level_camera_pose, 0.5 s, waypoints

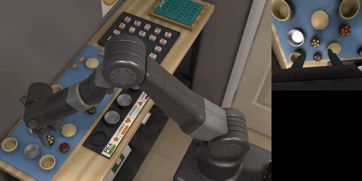R -291 1159 694, 0 100 0, 49 0 87, 67. Base. Camera 1226, 0 79 61, 100 0 0
R427790423500600500549500587067 B500500500

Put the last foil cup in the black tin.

R410792414500600500549500587067
